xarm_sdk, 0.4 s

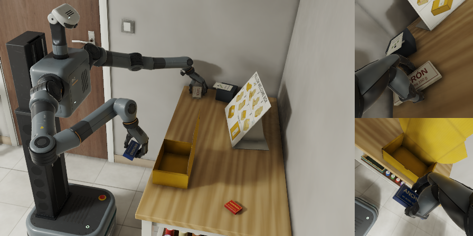R 444 -197 917, -37 1 -93, 93 0 -37, 43, tips 17 12 123, 26 72 125, 6 71 125, -15 71 121. L 628 649 796, 1 -1 -100, -100 -6 -1, 67, tips 17 -5 123, 27 -88 125, 6 -90 124, -16 -86 121. Base. Camera 799 -1410 1870, -12 84 -53, 98 17 6
right.set_servo_cartesian([443.7, -197.2, 916.7, -158.3, -0.5, 89.6])
right.set_gripper_position(379)
right.move_thumb(16.8, 12.3, 123.4)
right.move_index(25.8, 71.8, 124.8)
right.move_middle(5.6, 71.5, 124.7)
right.move_ring(-14.7, 71.0, 121.0)
left.set_servo_cartesian([627.6, 649.4, 795.6, -179.7, -0.7, -86.4])
left.set_gripper_position(597)
left.move_thumb(16.9, -5.2, 123.3)
left.move_index(27.4, -88.3, 124.6)
left.move_middle(5.6, -89.9, 124.1)
left.move_ring(-16.1, -85.9, 120.8)
base.move(0.0, 0.0, 0.0)

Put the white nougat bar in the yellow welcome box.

right.set_servo_cartesian([444.0, -196.9, 916.8, -158.2, -0.5, 89.6])
right.set_gripper_position(248)
right.move_thumb(18.1, 30.4, 120.8)
right.move_index(24.8, 62.2, 122.9)
right.move_middle(5.6, 66.1, 123.6)
right.move_ring(-14.7, 68.6, 120.4)
left.set_servo_cartesian([627.3, 649.6, 794.4, -179.8, -0.8, -86.3])
left.set_gripper_position(471)
left.move_thumb(17.0, -13.6, 123.4)
left.move_index(27.1, -80.4, 124.6)
left.move_middle(5.6, -83.4, 124.5)
left.move_ring(-15.8, -77.9, 120.8)
